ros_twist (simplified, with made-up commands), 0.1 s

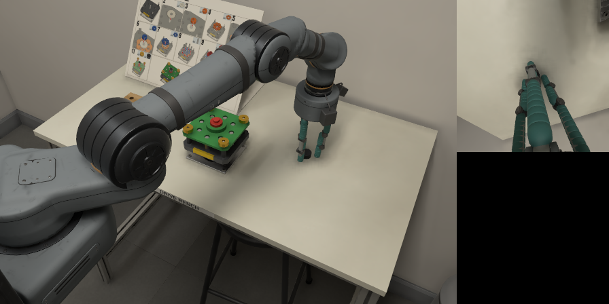R 661 -242 16, 0 0 -100, -32 95 0, 41. Base. Camera -146 -461 781, 63 36 -69, 49 -87 0

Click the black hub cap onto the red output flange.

twist: {linear: {x: 0.000, y: 0.001, z: -0.005}, angular: {x: 0.00, y: 0.00, z: 0.00}}
gripper: {position: 0.020}
cmd_vel: {linear: {x: 0.000, y: 0.000}, angular: {z: 0.00}}
